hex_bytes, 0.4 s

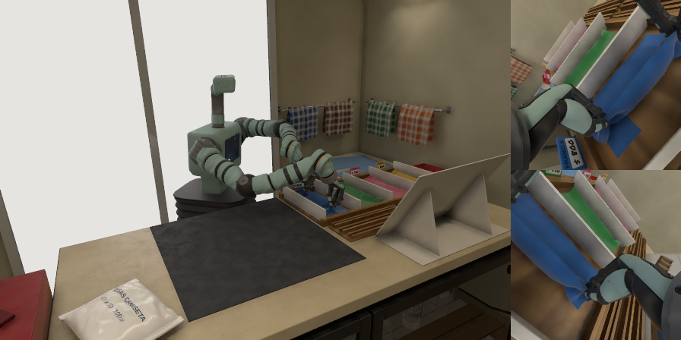R 279 549 1228, -12 99 -6, 89 13 43, 0, tips 12 29 105, 18 39 104, 3 36 104. L 201 549 1389, -13 99 -4, -94 -14 -32, 0, tips 13 -28 104, 18 -38 104, 3 -36 105. Base. Camera 589, -2 31 95, 100 5 0

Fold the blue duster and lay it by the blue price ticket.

8108067FE800800800FE18008008008008008008008008007F77F27FA800800800FFC800800800800800800800800800800800800
